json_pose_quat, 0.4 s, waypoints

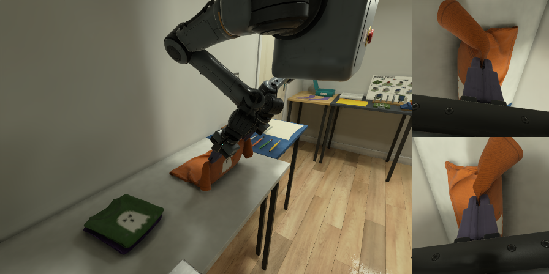R 287 -141 1005, 55 -1 -84, -83 -9 -55, 4. L 287 116 1005, 55 1 -84, 83 -9 55, 4. Base. Camera -129 660 1393, 59 -71 -40, -78 -63 -3
{"right": {"position": [0.287, -0.141, 1.005], "rotation": [0.189, -0.706, 0.647, -0.216], "gripper": 0.004}, "left": {"position": [0.287, 0.116, 1.005], "rotation": [0.190, 0.708, 0.646, 0.213], "gripper": 0.004}, "base": [0.000, 0.000, 0.000]}

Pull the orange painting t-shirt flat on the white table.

{"right": {"position": [0.189, -0.141, 0.920], "rotation": [0.030, -0.721, 0.681, -0.125], "gripper": 0.001}, "left": {"position": [0.190, 0.115, 0.920], "rotation": [0.029, 0.722, 0.680, 0.123], "gripper": 0.000}}
